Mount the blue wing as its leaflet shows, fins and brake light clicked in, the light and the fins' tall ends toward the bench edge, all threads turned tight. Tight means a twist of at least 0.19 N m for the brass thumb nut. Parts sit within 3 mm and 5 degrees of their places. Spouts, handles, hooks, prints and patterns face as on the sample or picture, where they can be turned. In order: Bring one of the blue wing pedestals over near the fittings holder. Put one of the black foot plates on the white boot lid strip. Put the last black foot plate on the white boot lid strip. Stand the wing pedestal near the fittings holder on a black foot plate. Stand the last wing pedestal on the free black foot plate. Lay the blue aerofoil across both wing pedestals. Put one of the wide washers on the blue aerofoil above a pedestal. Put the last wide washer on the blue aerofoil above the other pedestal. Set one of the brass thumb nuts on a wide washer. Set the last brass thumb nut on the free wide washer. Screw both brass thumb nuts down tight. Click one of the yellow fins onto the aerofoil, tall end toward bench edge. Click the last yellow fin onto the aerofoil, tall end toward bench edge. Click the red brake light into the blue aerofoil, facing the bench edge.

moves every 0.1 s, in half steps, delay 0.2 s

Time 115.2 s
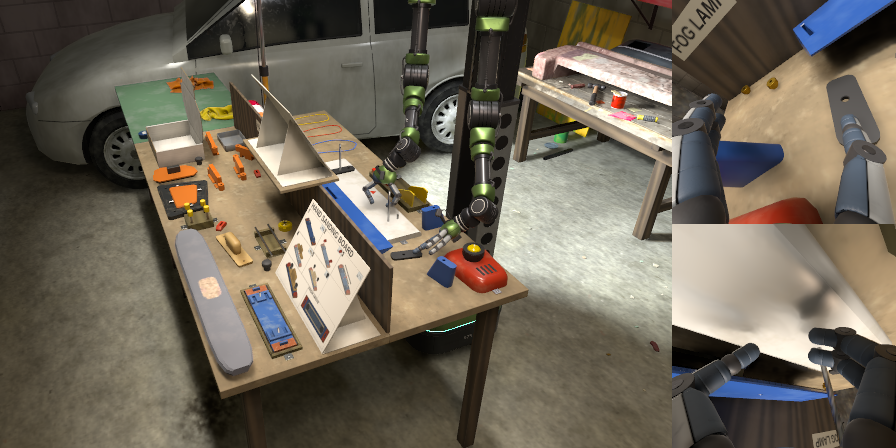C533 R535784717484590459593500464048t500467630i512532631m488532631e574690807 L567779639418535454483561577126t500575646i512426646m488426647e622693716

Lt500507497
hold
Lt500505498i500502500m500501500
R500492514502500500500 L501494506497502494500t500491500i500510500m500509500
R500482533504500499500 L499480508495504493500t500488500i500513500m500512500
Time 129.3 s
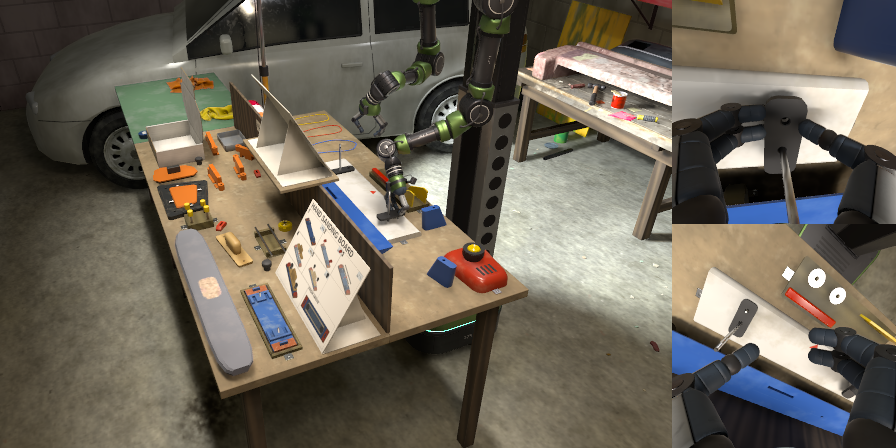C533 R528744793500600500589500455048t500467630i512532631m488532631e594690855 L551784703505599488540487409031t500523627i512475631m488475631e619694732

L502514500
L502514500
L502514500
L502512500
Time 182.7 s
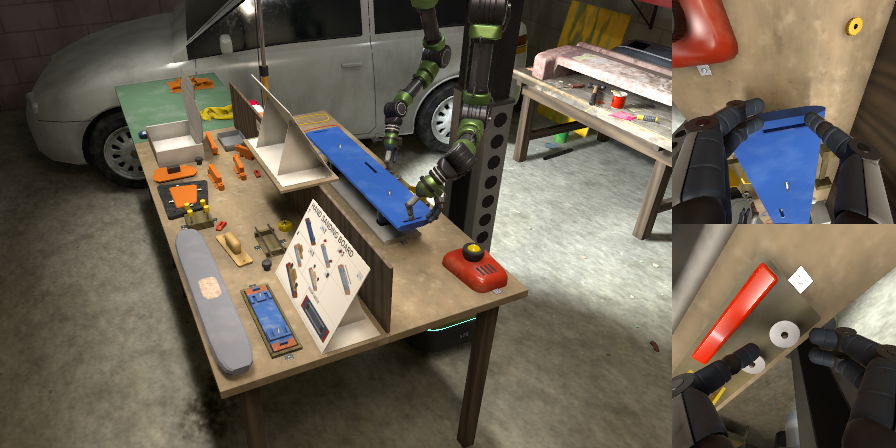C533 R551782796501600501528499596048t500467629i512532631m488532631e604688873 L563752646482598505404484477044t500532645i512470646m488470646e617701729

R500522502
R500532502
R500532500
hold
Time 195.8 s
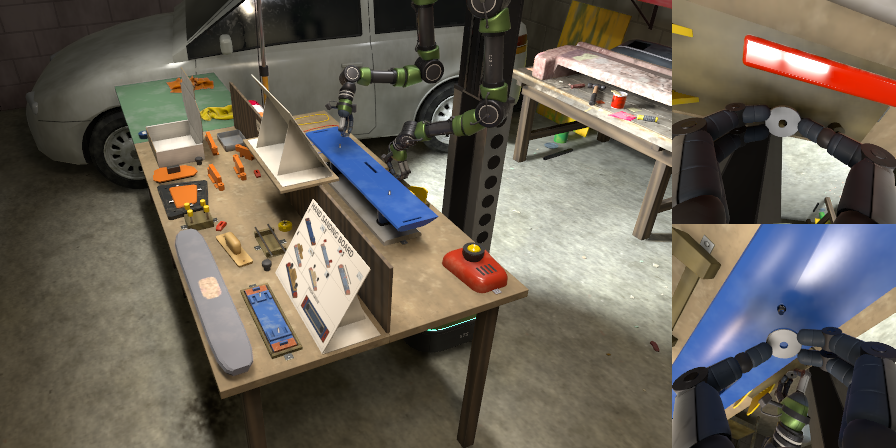C533 R504747798500600495528505596023t500480629i512521630m488521630e592693841 L557788782500600500445500583027t500522630i512479631m488478631e632693727

hold
L502490502t500496498
L502478502
L500464502
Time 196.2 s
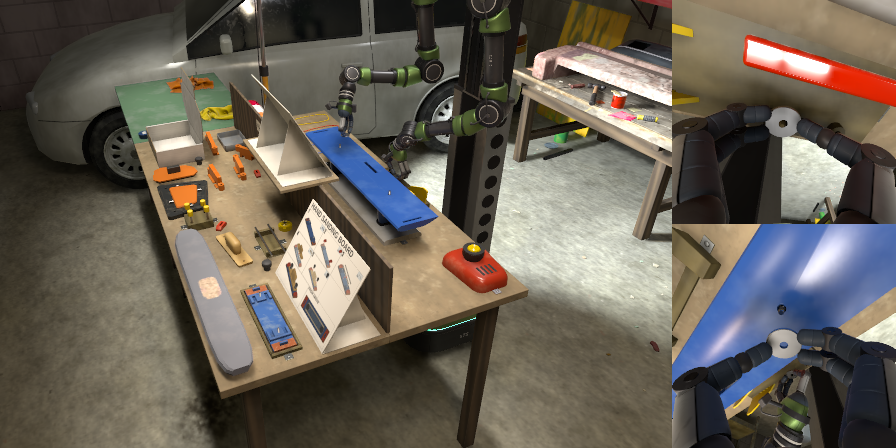C533 R504747798500600495528505596023t500480629i512521630m488521630e592693841 L557788782500600500445500583024t500520628i512480630m488478630e632693727

L500458500t500497499i500502499
L502466500m500503499
Li500502500
hold
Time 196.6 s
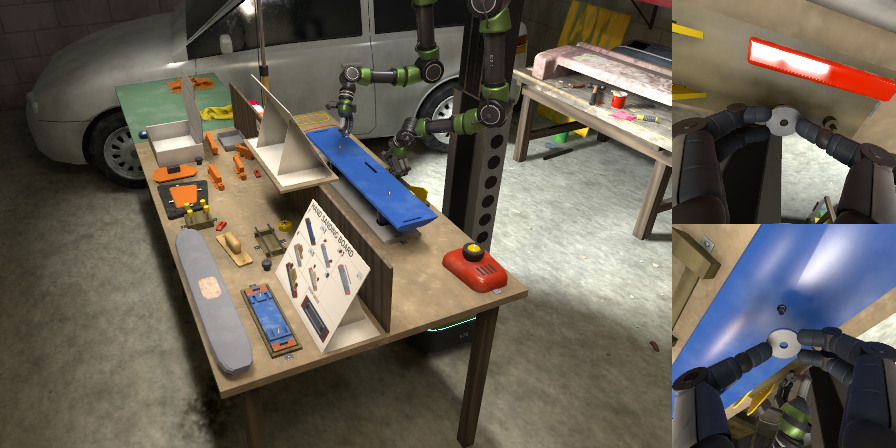C533 R504747798500600495528505596023t500480629i512521630m488521630e592693841 L557783782500600500445500583023t500520628i512480630m488479630e634693726

hold
hold
R502512502 L502490479
R502524502 L506480454502500502500
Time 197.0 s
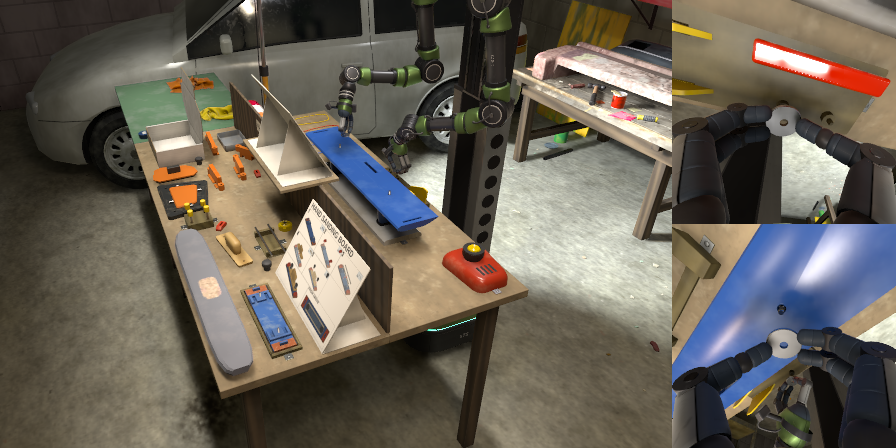C533 R504747798500600495528505596023t500480629i512521630m488521630e592693841 L557781782500600500445500583023t500520628i512480630m488479630e635693725

R502534502 L511468421503500504500
R504532499 L514458396503500506500
R504522499 L514452380503500506500
L514448372503500506500t500495498i500503499m500504499
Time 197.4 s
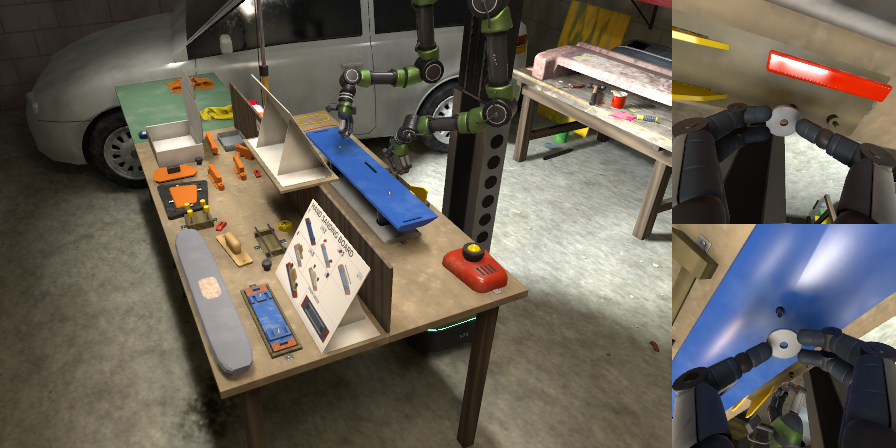C533 R504750798500600495528505596023t500480629i512521630m488521630e592693841 L557779776500600501445499583023t500520628i512480630m488479630e640692725

L516448367503500506500
L516446367503500506500
L516446367503500506500
L513446366
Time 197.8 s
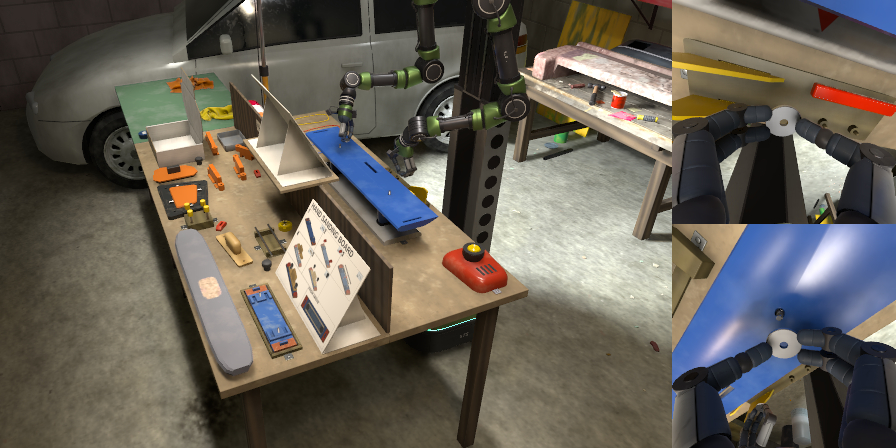C533 R504753798500600495528505596023t500480629i512521630m488521630e592693841 L559771756497600504445495583023t500520628i512480630m488479630e652688732

L511448364501500504500
R500500500 L507448363501500504500
L493452365503500504500
L473456369503500504500
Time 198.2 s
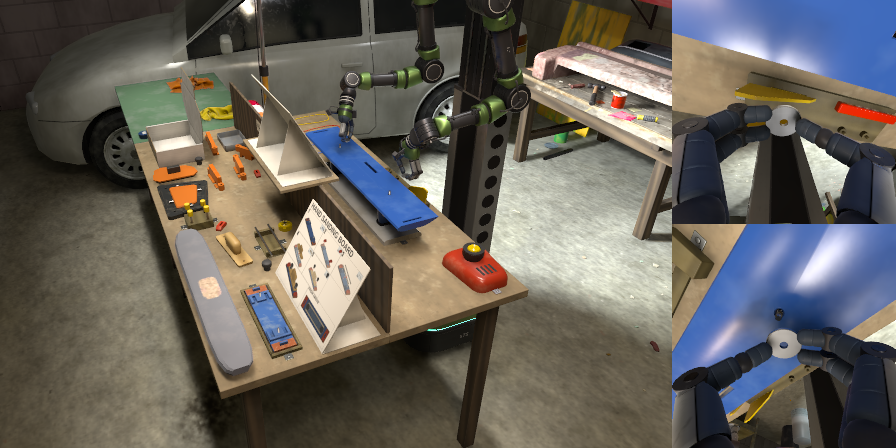C533 R504753798500600495528505596023t500480629i512521630m488521630e592693841 L561762735494600506445492583023t500520628i512480630m488479630e652687748

L445466382
L425476397
L422486424
L433492451
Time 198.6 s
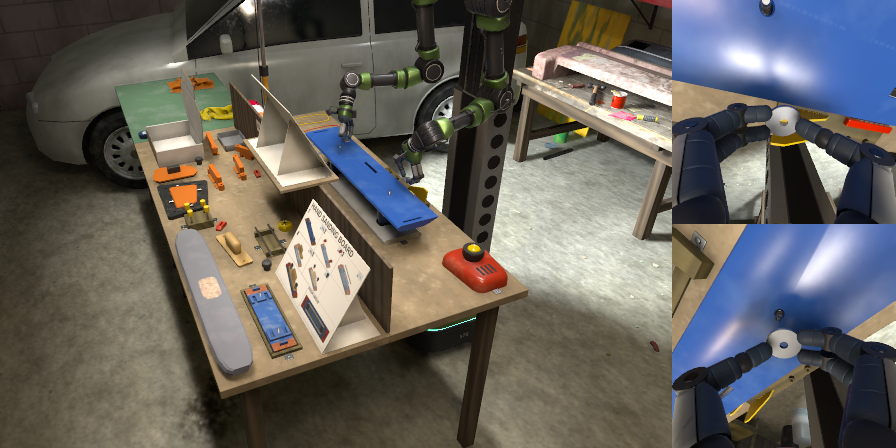C533 R504753798500600495528505596023t500480629i512521630m488521630e592693841 L558755714491599508445489583023t500520628i512480630m488479630e638691751

L455496473
hold
hold
hold
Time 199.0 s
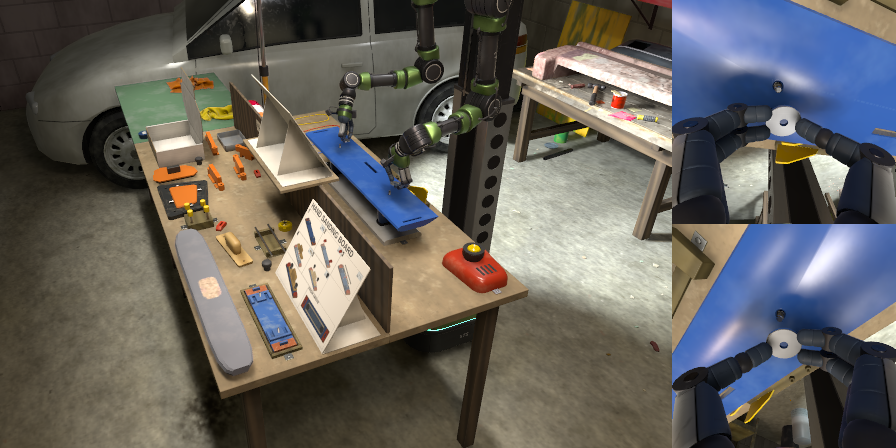C533 R504753798500600495528505596023t500480629i512521630m488521630e592693841 L546754704491599508445489583023t500520628i512480630m488479630e626694741

hold
hold
R486502500 L492500489502500502500
R472506503 L484504478504500499500
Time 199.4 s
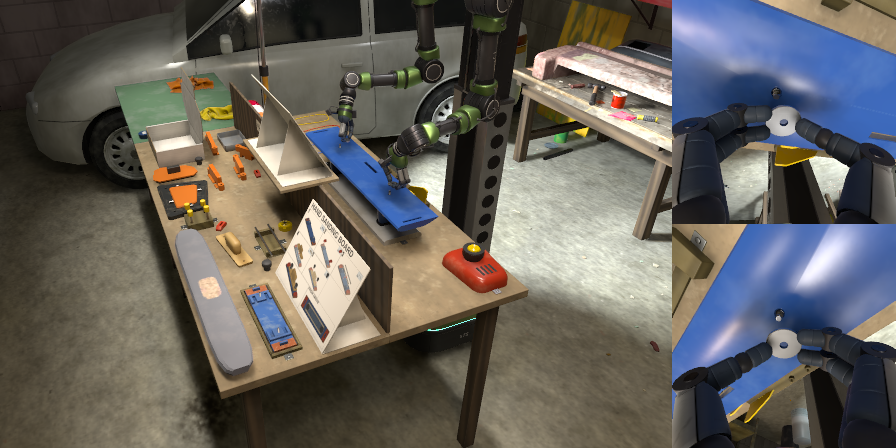C533 R504753798500600495528505596023t500480629i512521630m488521630e592693841 L545753704491599507445489583023t500520628i512480630m488479630e625694740

R466512504 L481510473
R470516503 L484516476504500499500
R482514503 L491514485
R492508503500500500500 L497508492
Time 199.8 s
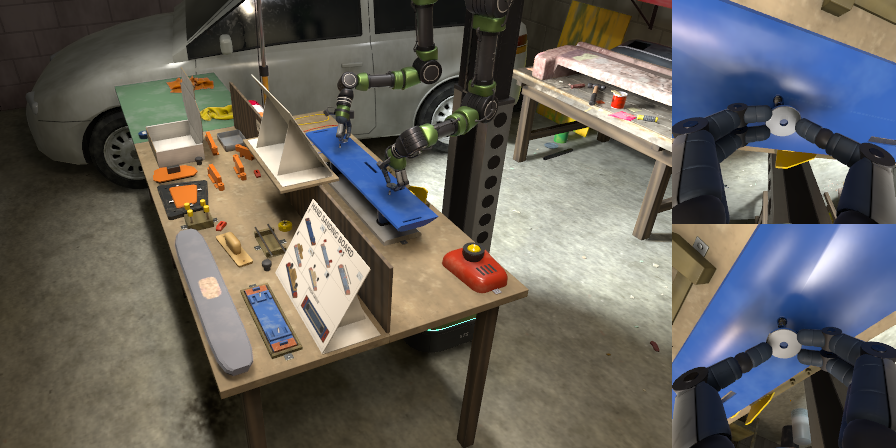C533 R501754798500600495528505596023t500480629i512521630m488521630e589693840 L543754701492599509445488583023t500520628i512480630m488479630e623694738

hold
hold
hold
hold
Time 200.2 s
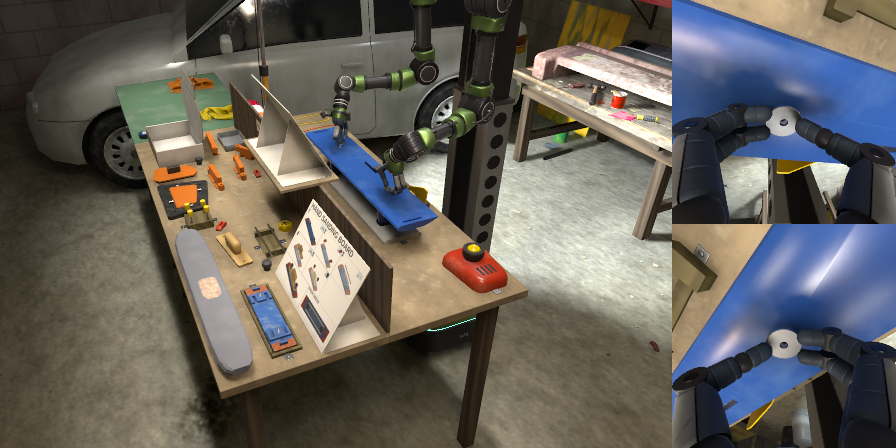C533 R498756798501600495528505596023t500480629i512521630m488521630e587694839 L542756699492599510445487582023t500520628i512480630m488479630e620694736

R500502500
R502506500 L500502500t500494497
R502510500 L502506502502500498500
R502512502 L502510502
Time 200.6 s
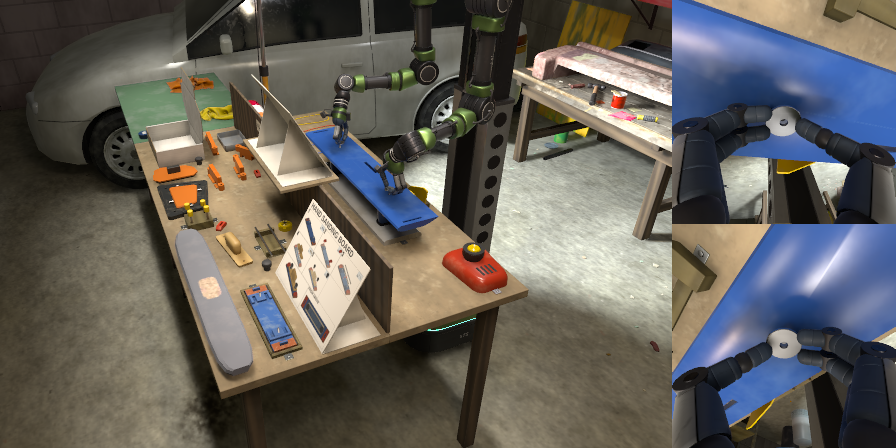C533 R498756798501600495528505596023t500480629i512521630m488521630e586694839 L542756699492599510445487582023t500520628i512480630m488479630e620694736

R502514502 L502512502
R502514502 L502512502
R502514500 L502510500
R502514500 L502510500
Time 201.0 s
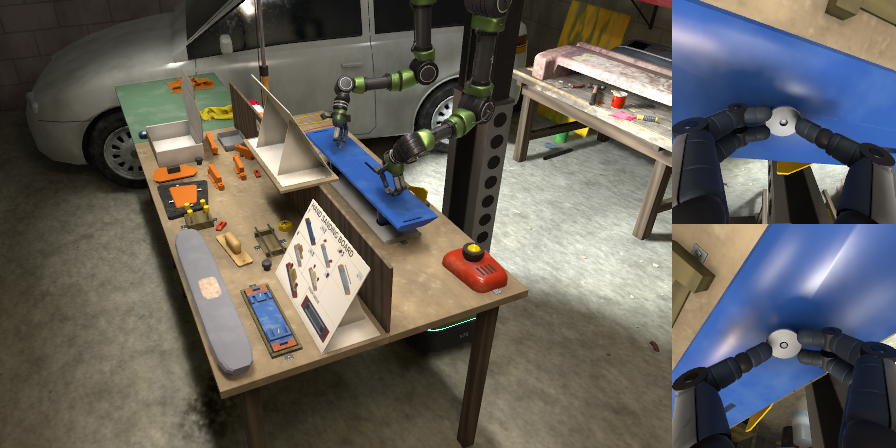C533 R498758798501600495528505596023t500480629i512521630m488521630e586694839 L542758699493599511445487582023t500520628i512480630m488479630e620694736

R502512500 L502512500
L502512502
L500510502
hold
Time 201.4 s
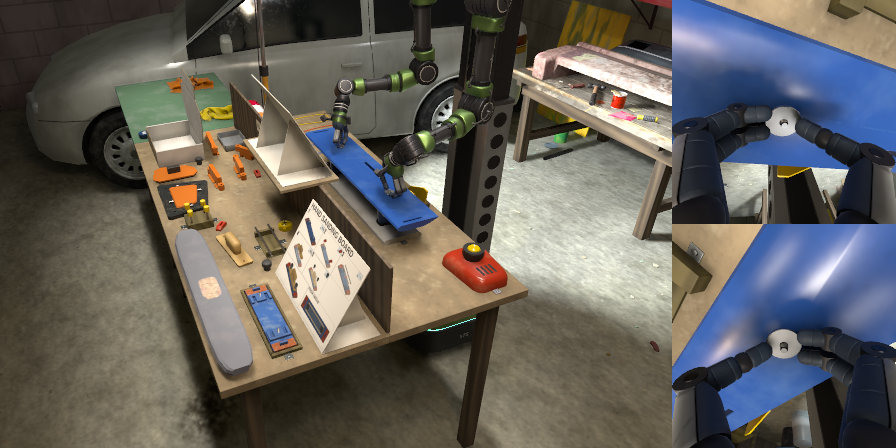C533 R498760798501600495528505596023t500480629i512521630m488521630e586694839 L542760699493599511445487582023t500520628i512480630m488479630e620694735

hold
L502498502
hold
hold
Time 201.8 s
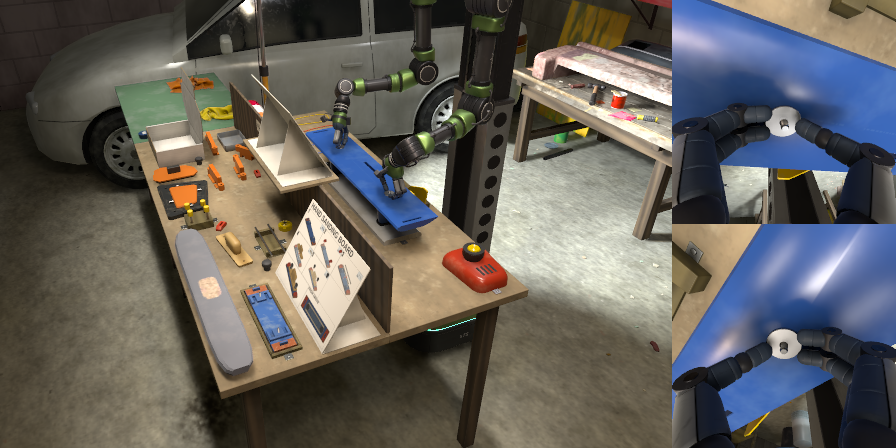C533 R498761798500600495528505596023t500480629i512521630m488520630e586694839 L542760699493599511445487582023t500520628i512480630m488479630e619694735

hold
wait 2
Rt500503498i500497499m500497498 Lt500496498i500502500m500503500
R502498502t500501500i500499500m500499500 Lt500499499i500501500m500501500
Rt500499500i500501500m500501500 Lt500501500i500499500m500499500
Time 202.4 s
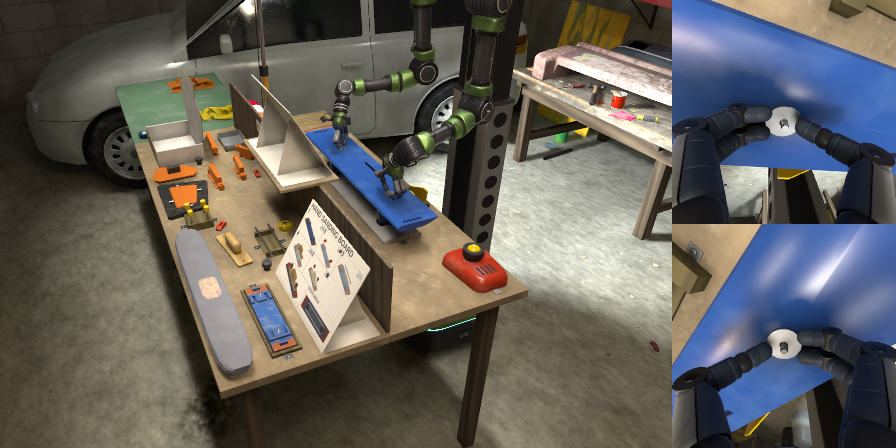C533 R498761798501600495528505596023t500480629i512521630m488520630e586694839 L542760699493599511445487582023t500520628i512480630m488479630e620694735

Rt500497500i500503500m500503500 Lt500503500i500498500m500498500
Rt500496500i500504500m500504500 Lt500504500i500496500m500496500
Rt500491500i500508500m500508500 Lt500505500i500494500m500494500
Lt500507500i500492500m500490500
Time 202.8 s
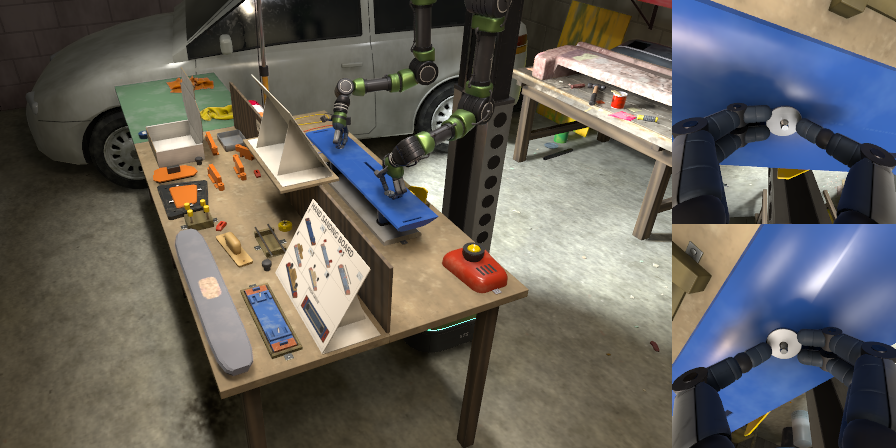C533 R498760798501600495528505596025t500479629i512522631m488521630e586694839 L542760699493599511445487582024t500521628i512480630m488479630e620694735

R500498500t500494501m500505500 Lt500506501i500492500m500491500
Lt500505501i500493500m500492500
Li500495501m500494501
R502496500 L500496500i500496501
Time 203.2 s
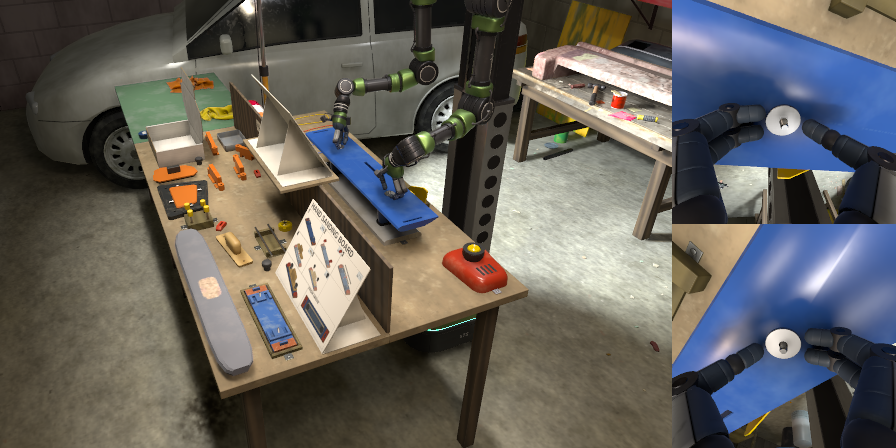C533 R498760798501600495528505596041t500471629i512529631m488528631e586694839 L542760699493599511445487582038t500528629i512473630m488471630e620694735

R502482502 L502484500
R502462502 L502466500m500498501
R502434502 L502440500i500501500m500503500
R502412502 L502420502i500503500m500504500
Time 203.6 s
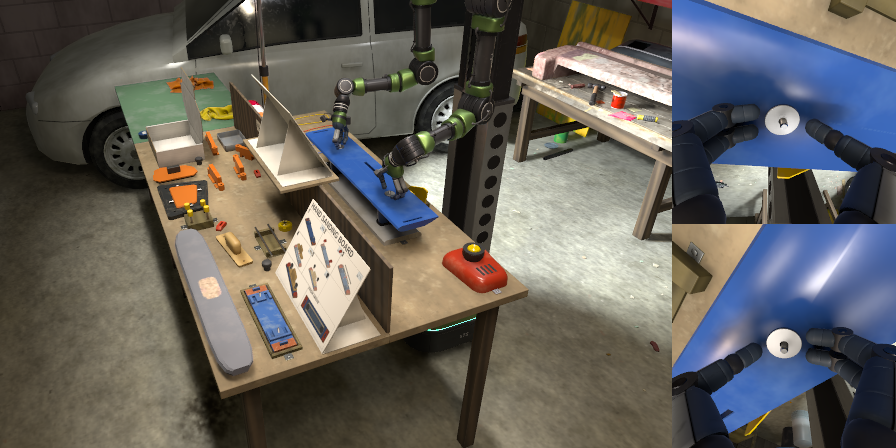C533 R498760798501600495528505596042t500470630i512529631m488529631e586694839 L542760699493599511445487582046t500530630i512468631m488466631e620694735

R502392502 L502406502m500504500
R502380500 L502404502m500503500
R502374500 L502418502
R500374500 L502436502
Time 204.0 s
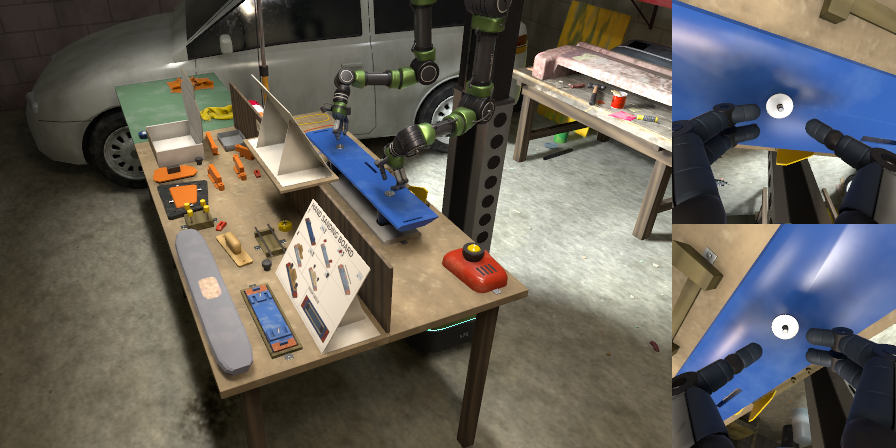C533 R498748798500600495528505596042t500470630i512529631m488529631e587694839 L542749699492599511445487582044t500530630i512470631m488469631e620694736

R502378502 L500462502
R502386502 L500480500
R502406502
R502430502 L502496500
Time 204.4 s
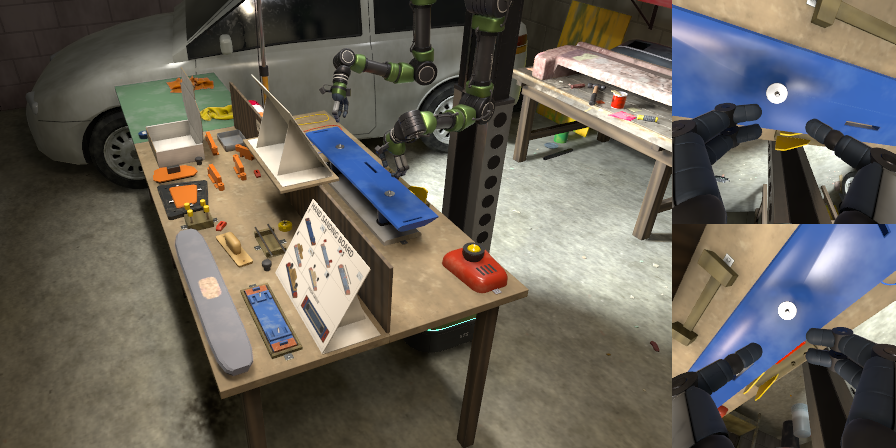C533 R498728798500600495528505596042t500470630i512529631m488529631e584694839 L542737699493599510445487582043t500530630i512470631m488471631e620694736

R502458502
hold
hold
hold
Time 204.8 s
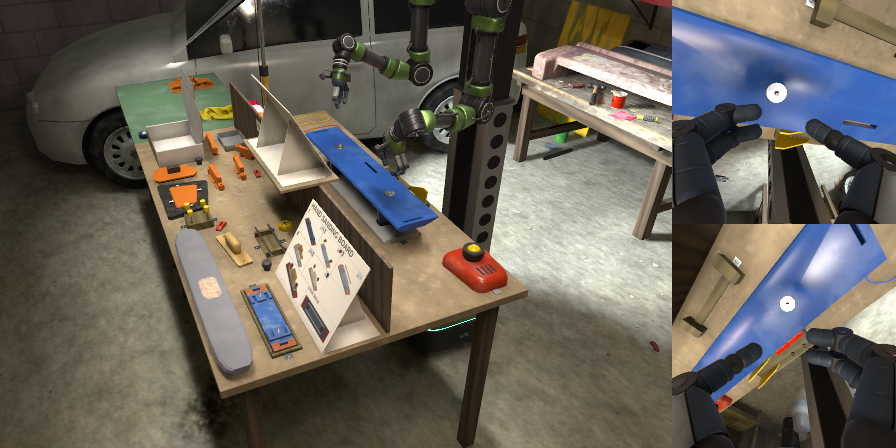C533 R498715798500600495528505596042t500470630i512529631m488529631e580694837 L542737699493599511445487582043t500530630i512470631m488471631e620694736

hold
hold
B500505500
B499513500
B499522500
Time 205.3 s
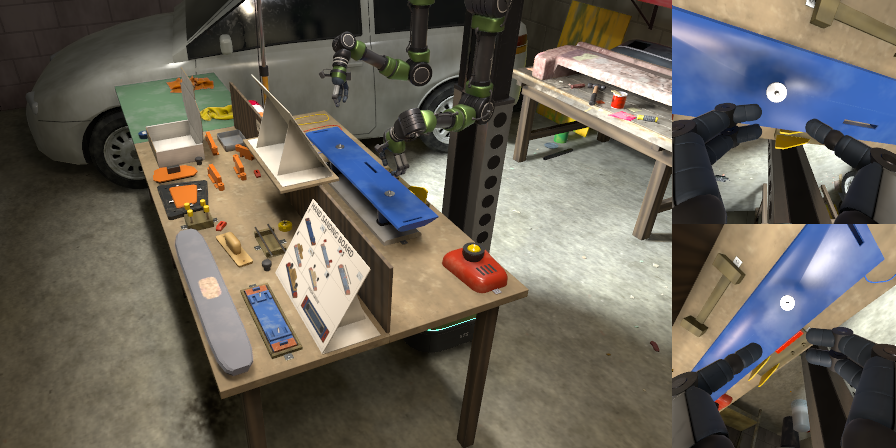C533 R498714798501600495528505596042t500470630i512529631m488529631e580694837 L542737699493599511445487582043t500530630i512470631m488471631e620694736

B498530500
B498539501
B498546501
B498552501
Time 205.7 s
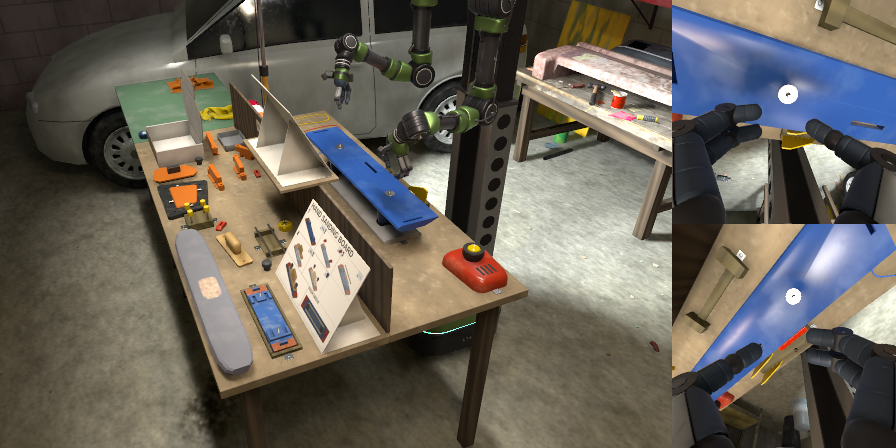C533 R502714792501600494528505596042t500470630i512529631m488529631e583694830 L545736693493599510445487582043t500530630i512470631m488471631e623694728

L502500500 B497557500
B497561500
B497564501
B497566501
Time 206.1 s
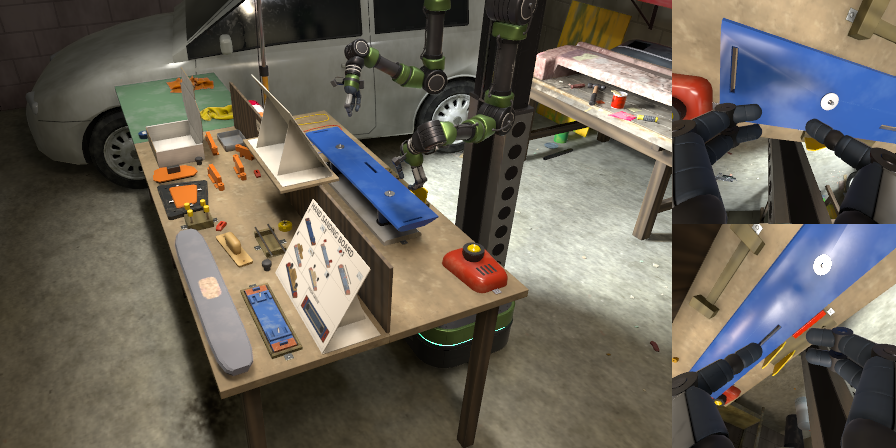C533 R512714771501600495528505596042t500470630i512529631m488529631e593694811 L555737672493599511445487582043t500530630i512470631m488471631e633694709

B496567501
B496567500
B497565501
B497563501
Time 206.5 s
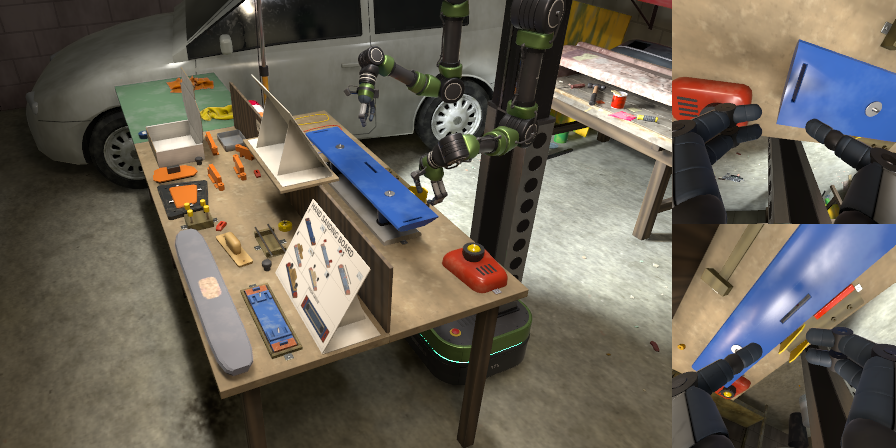C533 R524714746501600495528505596042t500470630i512529631m488529631e605694785 L568737647493599511444487582043t500530630i512470631m488471631e646694684

B497559501
B497554500
B498548500
B498542500
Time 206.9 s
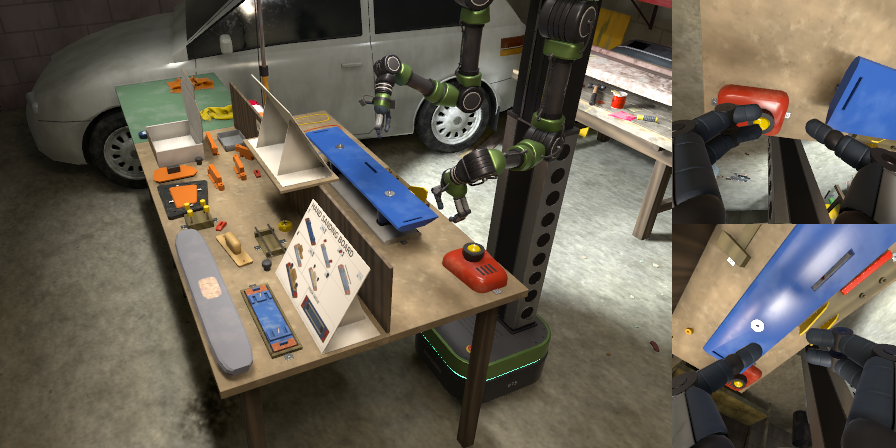C533 R537714721500600495528505596042t500470630i512529631m488529631e617694761 L581737622492599511444487582043t500530630i512470631m488471631e658694660

B498535501
B499526501
B499518500
B500509500
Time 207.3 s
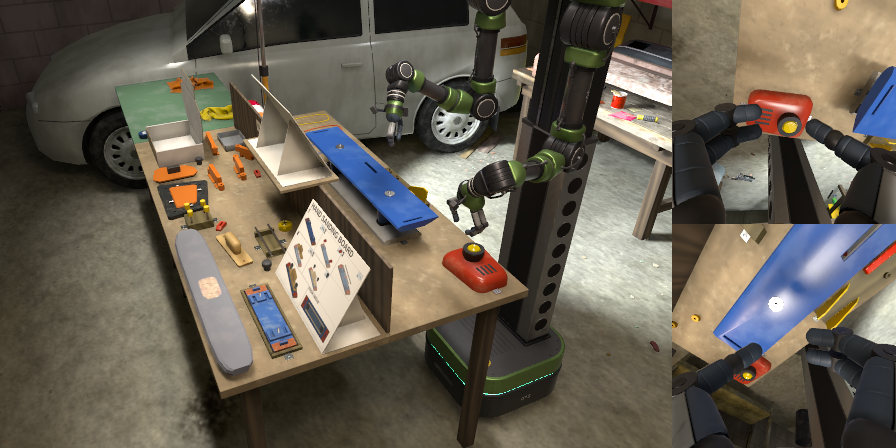C533 R545714704500600495527505596042t500470630i512529631m488529631e626694745 L589737606492599511444487582043t500530630i512470631m488471631e667694643

hold
hold
hold
hold
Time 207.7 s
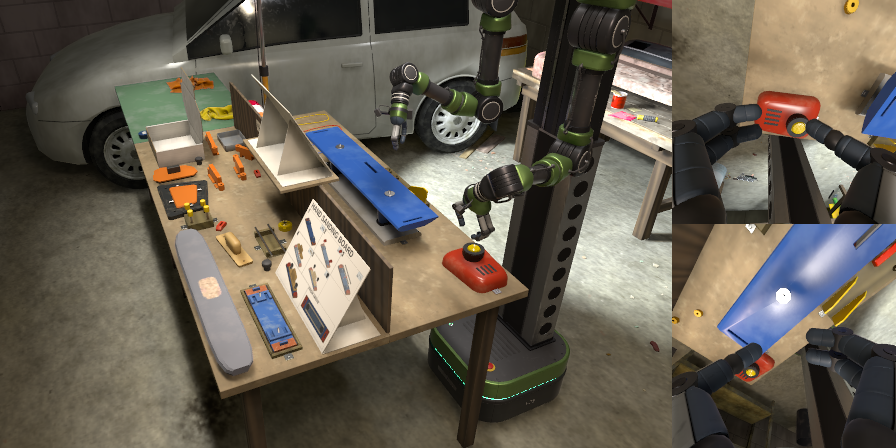C533 R547714700500600495527505596042t500470630i512529631m488529631e628694740 L592737601492599511444487582043t500530630i512470631m488471631e669694639

hold
hold
R504502499 L504504499
R502512502e498514500 L502512502e500514500
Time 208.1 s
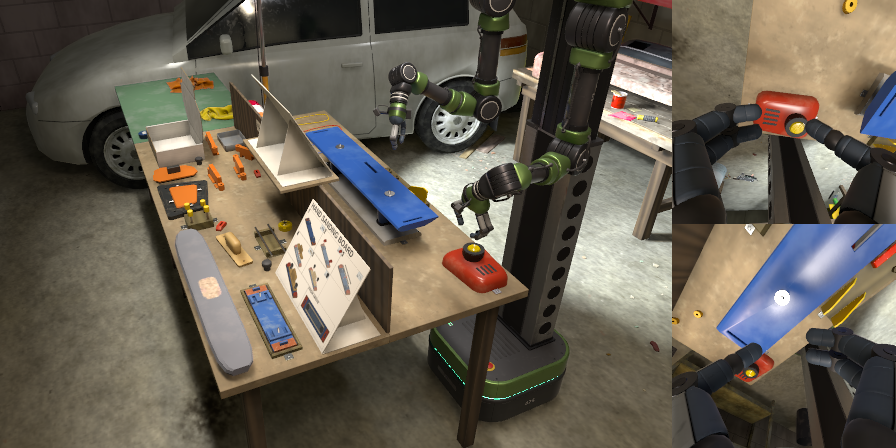C533 R547714701501600495527505596042t500470630i512529631m488529631e628694740 L591737602493599511444487582043t500530630i512470631m488471631e669694639

R500528502e498528500 L500526502e500528500
R500544502e498544500 L500542502e500544498
R500558502e502552500 L500556502e500552500
R502564502e504556501 L502564500e500556500
